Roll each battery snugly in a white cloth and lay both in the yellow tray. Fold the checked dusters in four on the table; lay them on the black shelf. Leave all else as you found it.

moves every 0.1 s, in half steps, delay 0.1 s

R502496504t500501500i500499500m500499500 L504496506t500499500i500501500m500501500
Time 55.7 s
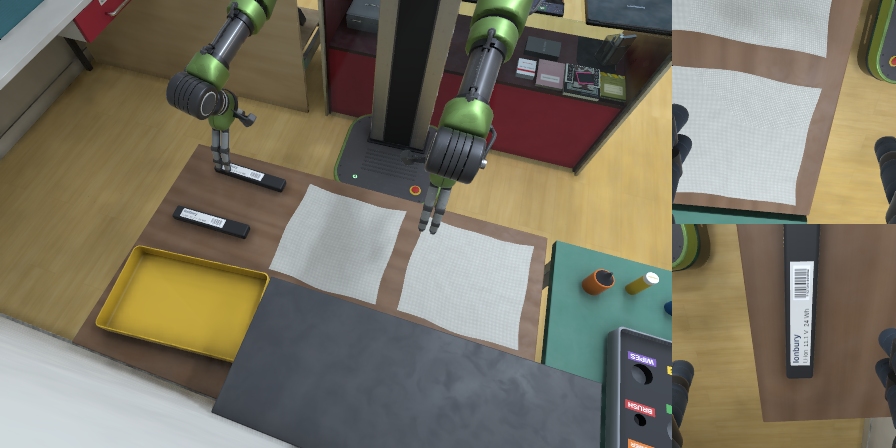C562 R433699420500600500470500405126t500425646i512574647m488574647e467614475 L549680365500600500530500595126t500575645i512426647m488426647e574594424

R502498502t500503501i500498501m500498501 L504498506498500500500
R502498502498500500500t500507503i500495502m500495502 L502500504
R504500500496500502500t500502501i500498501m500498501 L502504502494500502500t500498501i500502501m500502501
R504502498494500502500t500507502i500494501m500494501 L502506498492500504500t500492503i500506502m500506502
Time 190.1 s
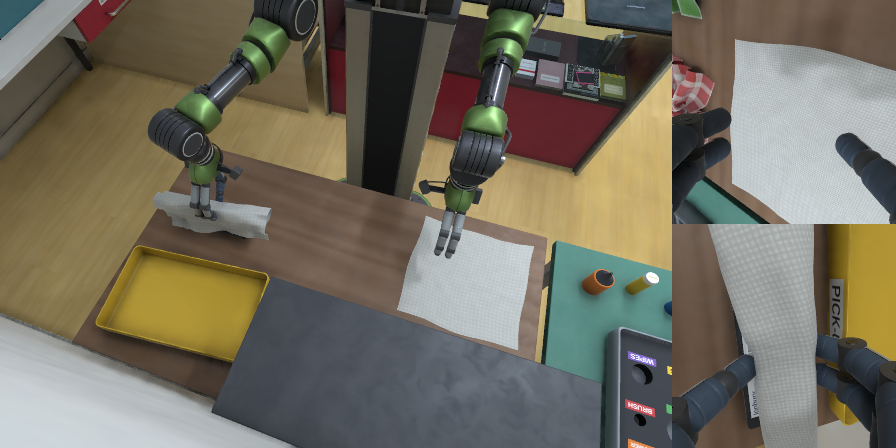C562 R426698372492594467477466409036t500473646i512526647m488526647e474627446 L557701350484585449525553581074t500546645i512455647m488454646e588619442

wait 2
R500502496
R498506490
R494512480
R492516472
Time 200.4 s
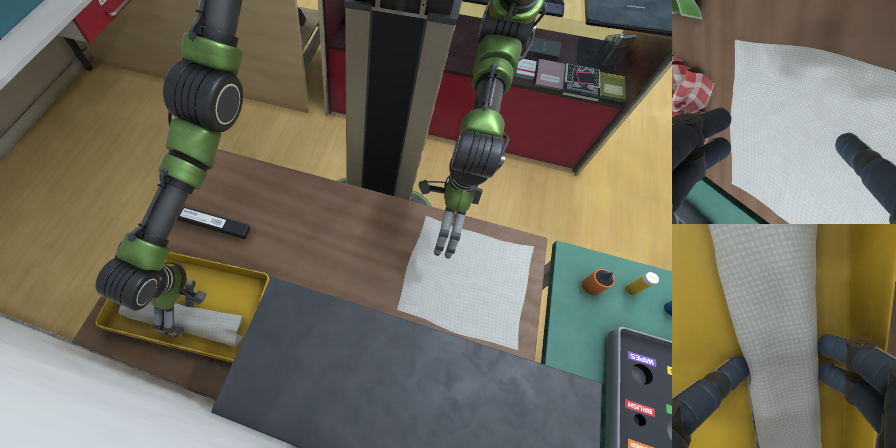C562 R410719315494597475476475406048t500467645i512532646m488532647e443624383 L557702350484585449525553581074t500546645i512455647m488454646e589639446

R502498504
R502498506t500496500i500504500m500504500
R504494506
R504486508
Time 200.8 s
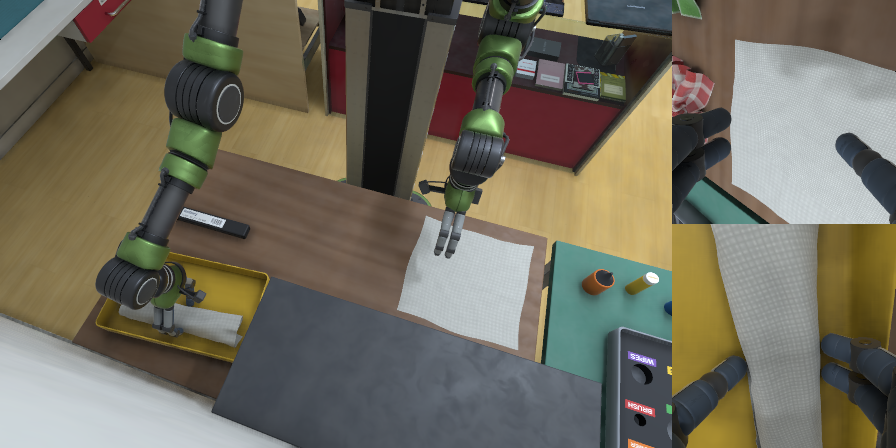C562 R410719315494597475476475406054t500464645i512535646m488535647e443624383 L557702350484585449525553581074t500546645i512455647m488454646e589639446

R504474508500500502500
R502462508498500502500
R504454510496500502500
R504452510
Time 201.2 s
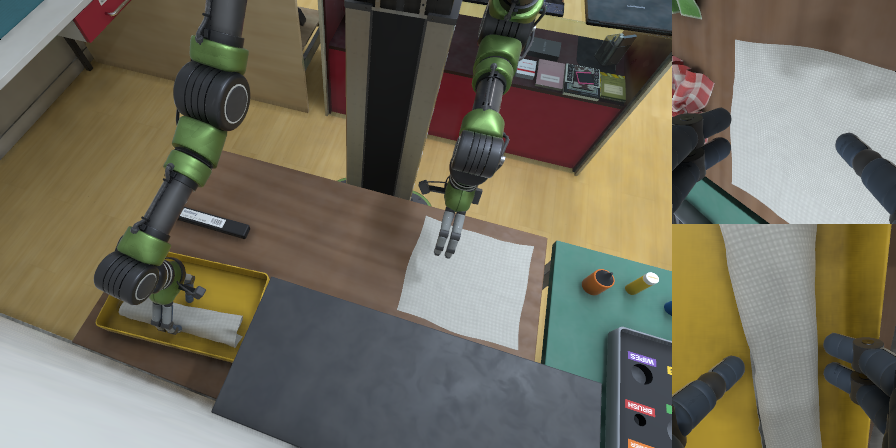C562 R411715316493597475476474406056t500463645i512536646m488536647e445628387 L557702350484585449525553581074t500546645i512455647m488454646e589639446

R504456514494500502500
R504460518494500502500
R506466524492500502500
R506468528490500502500
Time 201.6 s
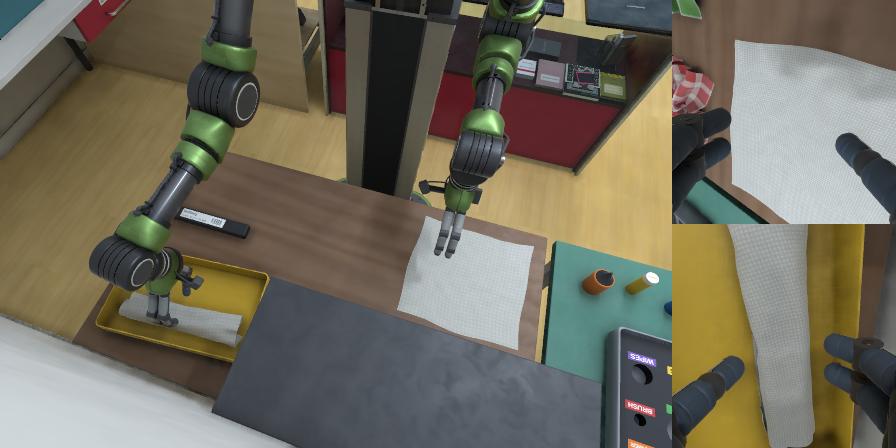C562 R411708318492596472476471407056t500463645i512536646m488536647e448633393 L557702350484585449525553581074t500546645i512455647m488454646e589639446

R509472534488500502500
R509472536488500502500t500499500i500501500m500501500
R509476536488500504500
R509480534488500504500
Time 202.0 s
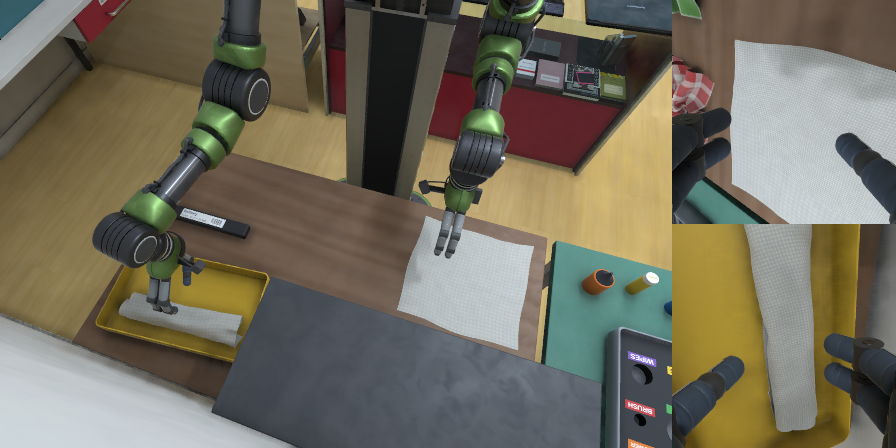C562 R412704323491594466477465409057t500463645i512536646m488536647e451638402 L557702350484585449525553581074t500546645i512455647m488454646e589639446

R507486530490500502500
R504490522492500502500
R502494514
hold
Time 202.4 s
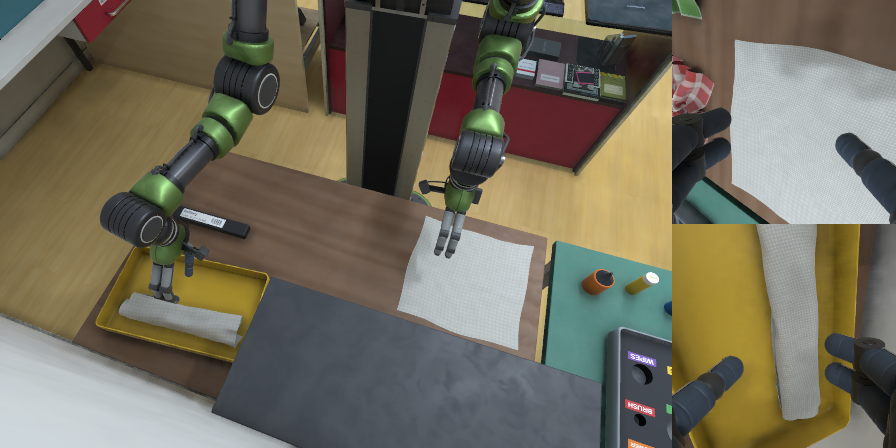C562 R413701327490592461477460411058t500462645i512537646m488537647e455642410 L557702350484585449525553581074t500546645i512455647m488454646e589639446

hold
hold
R502498510 Lt500501500i500499500
R502496518498500500500 L498500500t500504500i500497500m500497500
R503496530494500500500 L498502500
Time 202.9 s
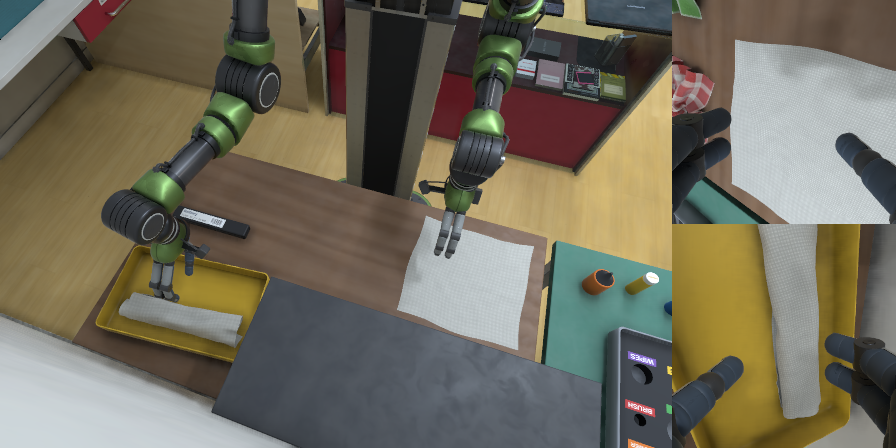C562 R413701328489591461477459412058t500462645i512537646m488537647e455643411 L557702350484585449525553581074t500546645i512455647m488454646e589639446

R503496540492500502500 L496502500i500496500m500497500
R503494550492502502500 L494504498t500504500i500496500m500496500
R503494558492502502500t500499500i500501500m500501500 L492504498502500500500i500496500m500496500
R503496562492502502500 L492504496t500505500i500495500m500495500
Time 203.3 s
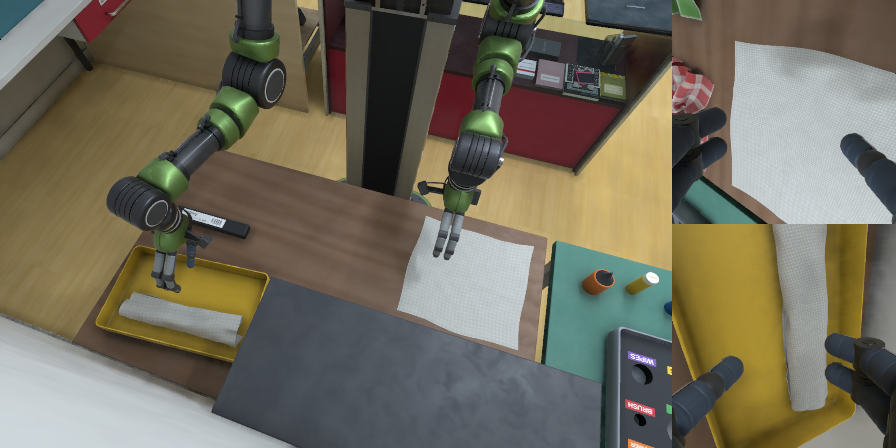C562 R414701333489590458478456413058t500462645i512537646m488537647e458645417 L556702350484585449525553581082t500550645i512451647m488451646e590639445

R503498564492502502500 L492504496
R503498564492502502500 L494506496502502500500t500505500i500495500m500495500
R503498562m500501500 L494506498i500496500
R503498562496502500500 L494506498t500505500i500494500m500494500
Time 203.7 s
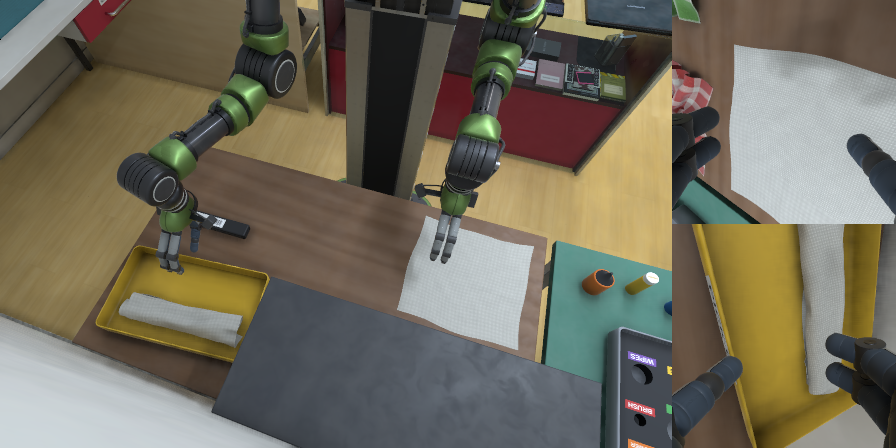C562 R414700343487588454477452415059t500461645i512537646m488537647e463647427 L555703349484585450526552581092t500555646i512446647m488446646e589640443

R503498562 L494506498502500500500i500496500m500496500
R505500560498504500500 L494506498t500505500i500495500m500495500
R505504560 L494506498t500504500i500496500m500496500
R505508560 L492506498t500506500i500495500m500494500
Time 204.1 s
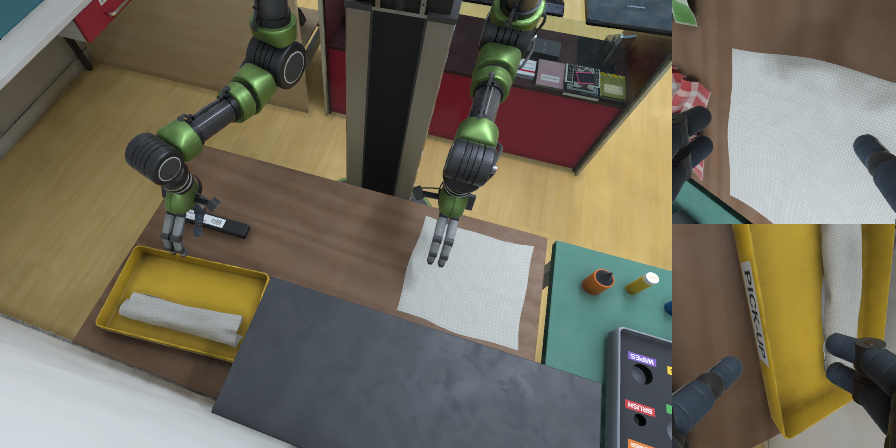C562 R414700353487587452476450417059t500461645i512537646m488538646e467648435 L554704349484586451526551582102t500560646i512441647m488441647e589641441

R505510558500502500500 L492506498502500500500m500496500
R505514558 L494508498t500505500i500495500m500495500
R505516558502504500500 L494508496502500498500t500504500i500495500m500496500
R505518558 L494508496502500498500t500505500i500494500m500495500
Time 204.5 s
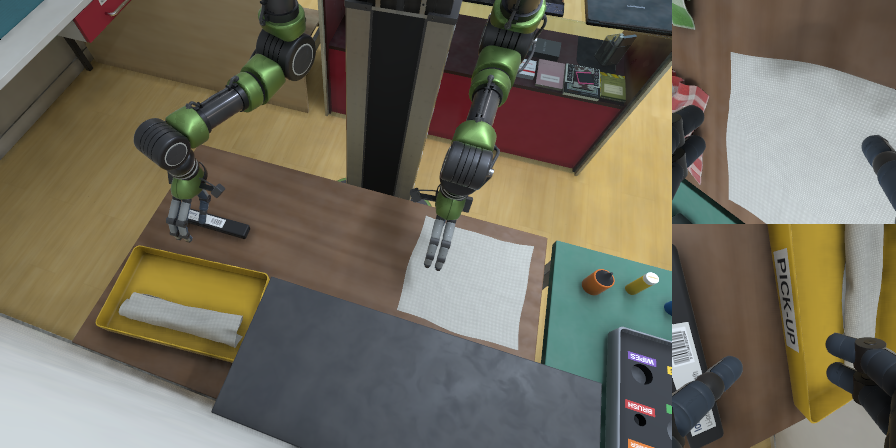C562 R415702362486587452475450417059t500461645i512537646m488538646e472648442 L552705348484586452526551582114t500566646i512436647m488435647e589641440

R505520556 L494506496m500496500
R505520552502502500500 L496506498502500500500t500504500i500496500m500496500
R505518546502502500500 L496506500502500500500t500504500i500497500m500497500
R505514536 L496506500502500500500m500498500
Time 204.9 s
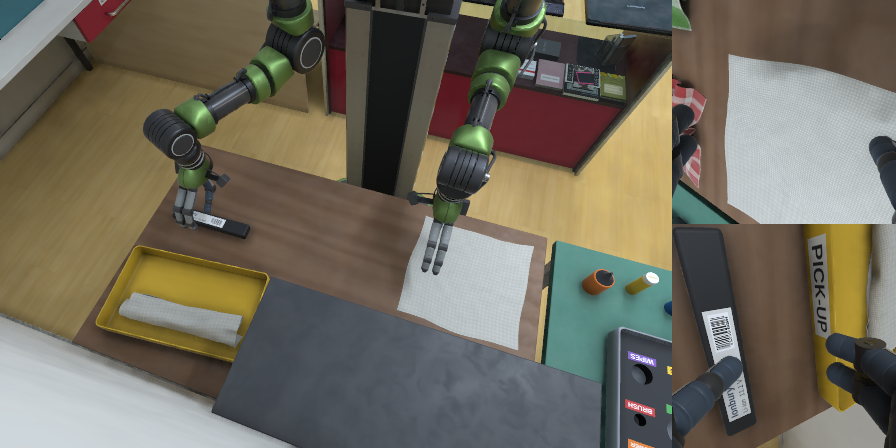C562 R416705372486587453474451417059t500461645i512537646m488538646e477648447 L551707347485587453526550583125t500572645i512429647m488429646e589642438

R504512528502502500500 Lt500501500
L498502500
hold
L500500500
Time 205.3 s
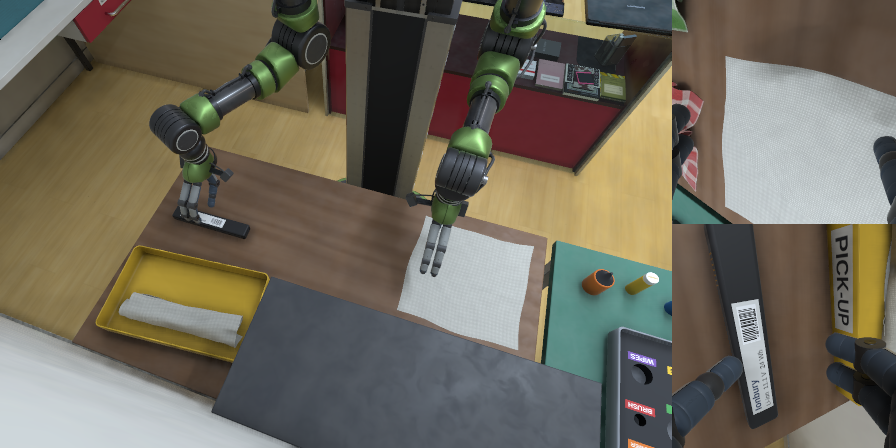C562 R416707376485588454473452417059t500461645i512537646m488538646e480647449 L551707347485587453526549583126t500574646i512427647m488427646e589642437

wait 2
R500502502
Re500492500 Le500494498
Re500484500 L500502502e498486498
Re500474500 Le498476496
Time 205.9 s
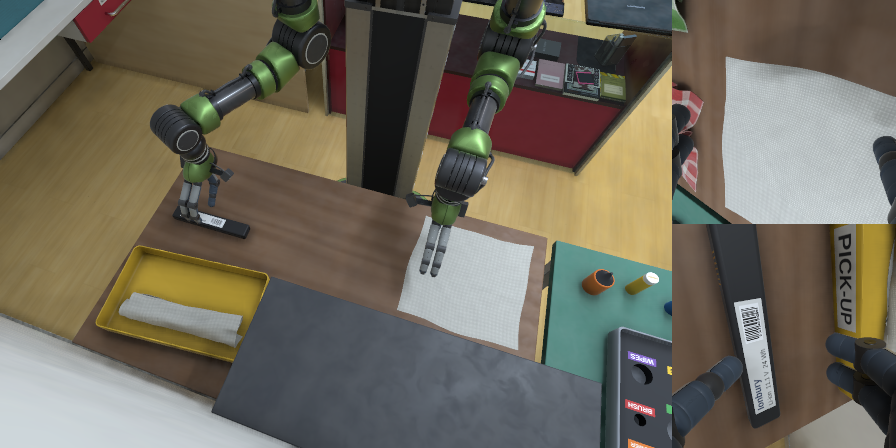C562 R416708377485588454473452417059t500461645i512537646m488538646e480647449 L551708347485587453526549583126t500574646i512427647m488427646e589642437

Re498466498 Le498466494
Re498458498 Le496460494
Re496452496 Le496454492
Re496450496 L502500500e496452490
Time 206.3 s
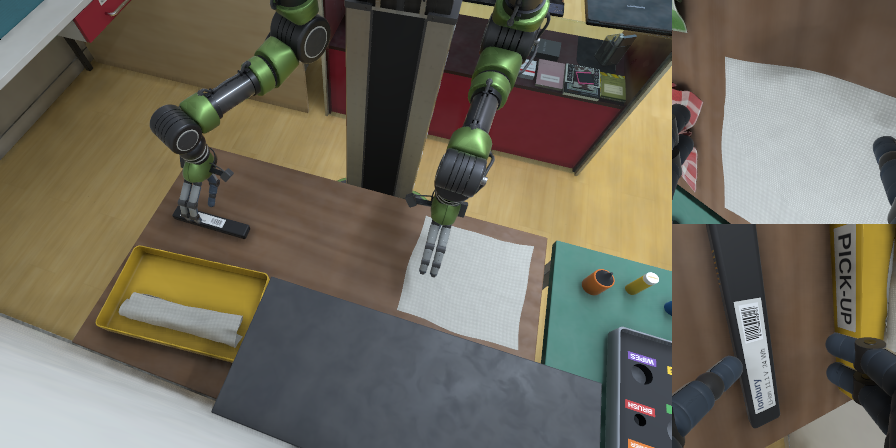C562 R416708377485588454473452417059t500461645i512537646m488538646e480642449 L551708347485587454526549583126t500574646i512427647m488427646e589638436

Re494448494 Le496450490
Re494448494 Le494452490
Re494452494 Le496454488
Re494458494 L500498502e496460490
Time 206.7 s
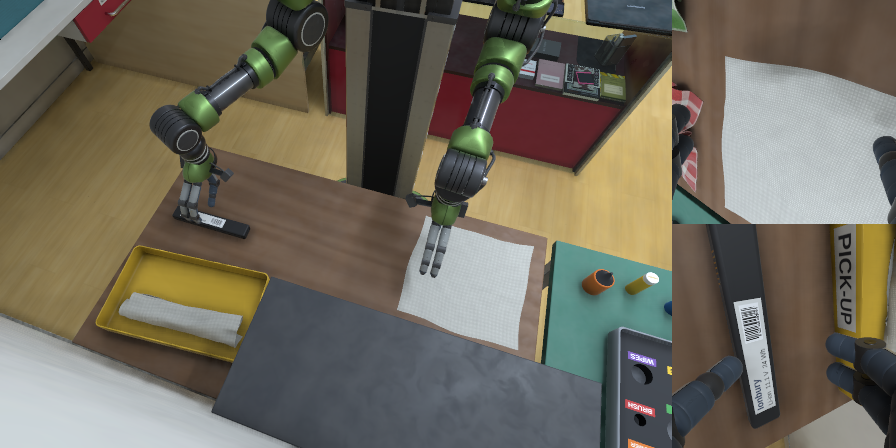C562 R416708377485588454473452417059t500461645i512537646m488538646e479634448 L551708347485587453526549583126t500574646i512427647m488427646e588630435

R502498502e496464494 Le496466490
Re496472496
hold
hold
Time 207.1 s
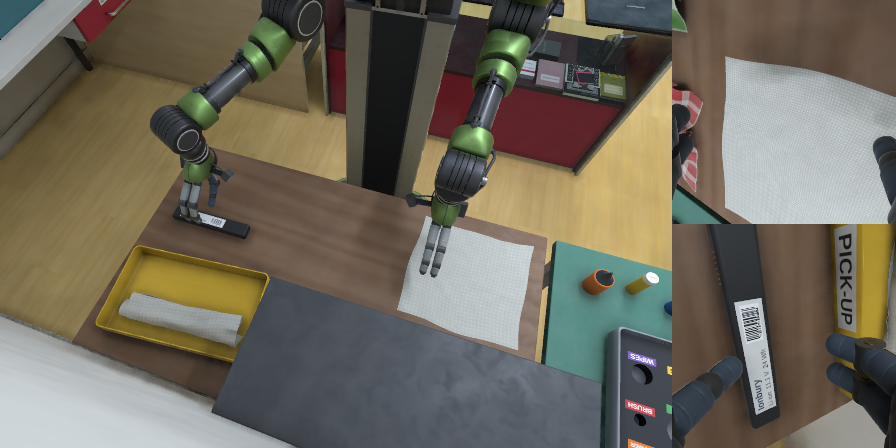C562 R416708377485588454473452417059t500461645i512537646m488538646e478628447 L551708347485587453526549583126t500574646i512427647m488427646e587624433

hold
hold
R500498500502500500500 L500498502504500498500
R500498500506500498500 L500498500508500498500
R500500500512500496500 L500500500512500496500
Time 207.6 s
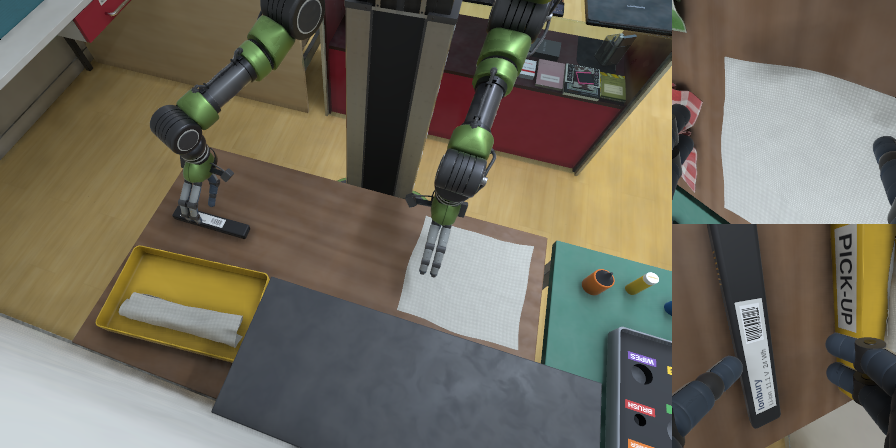C562 R416708377485588455473452417059t500461645i512537646m488538646e478627447 L551708347486588454527548584126t500574646i512427647m488427646e587623433

R500502498516500494500t500501500i500499500m500499500 L500502498516500496500
R500506498520502494500 L500504498520500494500
R502510500524502494500 L500508498524502492500
R502512500526500492500m500499500 L498510498526502492500
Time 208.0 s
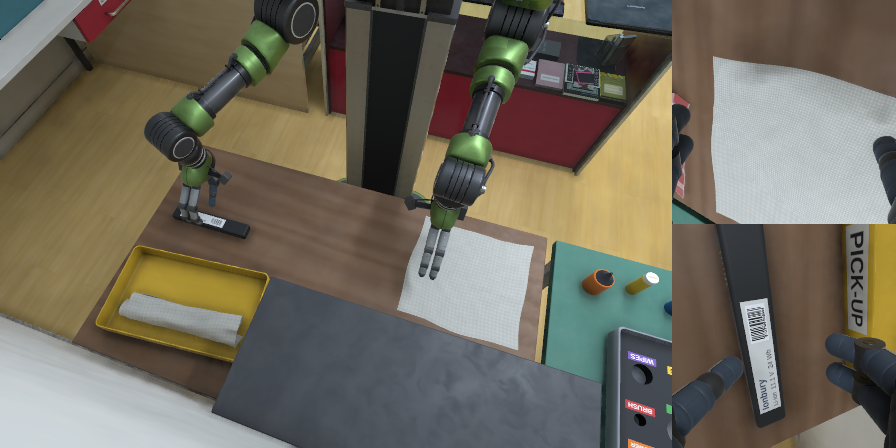C562 R416709377488592463471461413058t500462645i512537646m488537646e474627444 L551708347488592463528539588126t500574646i512427647m488427646e585624429

R502514500526500492500 L498514500528502492500
R500516498526500492500t500501500m500499500 L498516498528502492500
R500518498526500492500 L498518498528502492500
R500520500526500492500t500504500i500497500m500497500 L498520500528502492500
